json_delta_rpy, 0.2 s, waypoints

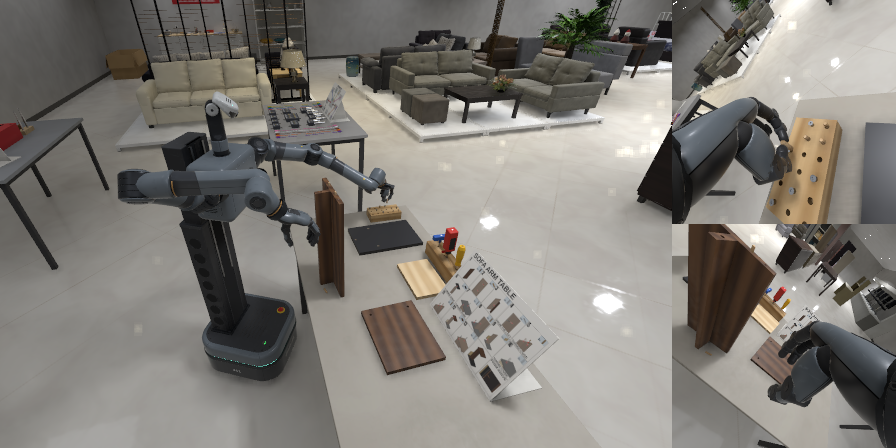R 497 -342 1157, 2 0 -100, 82 58 2, 45, tips 17 16 124, 26 78 124, 6 78 124, -15 78 121. L 676 548 823, -1 1 -100, -31 -95 0, 0, tips 16 -36 107, 25 -55 109, 6 -44 65, -13 -42 58. Base. Camera 831 -1157 1799, -21 80 -56, 97 25 -1

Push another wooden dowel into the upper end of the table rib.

{"right": {"position": {"x": -0.5, "y": -0.3, "z": 0.1}, "thumb": {"thumb_x": 0.2, "thumb_y": -0.4, "thumb_z": -0.1}, "index": {"index_x": 0.3, "index_y": -0.2, "index_z": -0.2}, "ring": {"ring_x": -0.1, "ring_y": -0.1, "ring_z": 0.0}}, "left": {"position": {"x": -0.8, "y": -0.5, "z": 53.8}, "rotation": {"roll": -0.1, "pitch": 0.1, "yaw": 0.0}, "thumb": {"thumb_x": 0.9, "thumb_y": -3.0, "thumb_z": -1.1}, "index": {"index_x": 0.1, "index_y": 3.2, "index_z": -1.6}, "middle": {"middle_x": 0.0, "middle_y": 0.0, "middle_z": -0.1}, "ring": {"ring_x": 0.1, "ring_y": 0.0, "ring_z": -0.1}}}
